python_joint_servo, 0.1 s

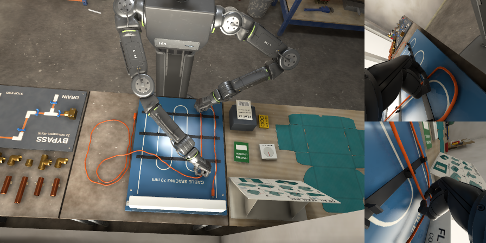R joints 61 -11 -92 34 79 -20 -59, 616 159 30, 57 0 -82, 0 100 0, 0, tips 16 31 91, 16 44 91, 5 37 53, -8 36 47, -18 35 43. L joints 29 70 -81 131 50 -31 -30, 268 152 27, 17 -1 -99, 0 100 -1, 0, tips 13 -31 91, 16 -44 92, 5 -37 54, -9 -36 48, -18 -34 44. Torso joints 782. Base. Camera 914 -16 1137, -46 6 -89, -3 100 9
right.servo_j([1.067, -0.185, -1.611, 0.601, 1.372, -0.345, -1.034])
right.gripper.move(0.000)
right.move_thumb(0.016, 0.031, 0.091)
right.move_index(0.016, 0.044, 0.091)
right.move_middle(0.005, 0.037, 0.053)
right.move_ring(-0.008, 0.036, 0.047)
right.move_little(-0.018, 0.035, 0.043)
left.servo_j([0.500, 1.225, -1.414, 2.291, 0.865, -0.539, -0.527])
left.gripper.move(0.000)
left.move_thumb(0.013, -0.031, 0.091)
left.move_index(0.016, -0.044, 0.092)
left.move_middle(0.005, -0.037, 0.054)
left.move_ring(-0.009, -0.036, 0.048)
left.move_little(-0.018, -0.034, 0.044)
torso.move(0.782)
base.move(0.000, 0.000, 0.000)

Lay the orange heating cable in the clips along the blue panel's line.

right.servo_j([1.037, -0.233, -1.565, 0.500, 1.451, -0.338, -1.185])
right.gripper.move(0.001)
right.move_thumb(0.016, 0.042, 0.085)
right.move_index(0.018, 0.034, 0.086)
left.servo_j([0.482, 1.203, -1.419, 2.267, 0.840, -0.530, -0.521])
left.move_thumb(0.016, -0.040, 0.086)
left.move_index(0.017, -0.036, 0.087)
left.move_ring(-0.009, -0.036, 0.047)
left.move_little(-0.018, -0.035, 0.043)
